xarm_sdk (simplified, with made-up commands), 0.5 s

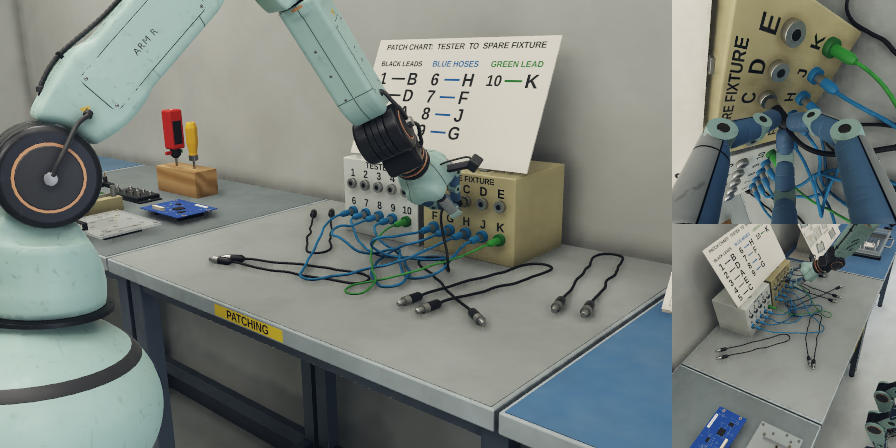R 632 -108 115, 80 10 -59, -60 13 -79, 6, tips 0 -12 146, 8 6 143, -9 6 143. Base. Camera -370 -846 415, 67 69 -26, 71 -70 -4
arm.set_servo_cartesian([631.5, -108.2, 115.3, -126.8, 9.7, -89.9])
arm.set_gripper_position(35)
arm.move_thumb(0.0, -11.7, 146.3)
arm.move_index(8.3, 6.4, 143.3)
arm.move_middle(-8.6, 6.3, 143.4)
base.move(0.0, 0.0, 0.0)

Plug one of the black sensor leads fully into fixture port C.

arm.set_servo_cartesian([644.6, -107.8, 114.3, -126.6, 9.8, -89.8])
arm.set_gripper_position(54)
arm.move_thumb(0.0, -15.8, 147.5)
arm.move_index(-10.1, -3.8, 130.3)
arm.move_middle(9.4, -4.6, 130.4)
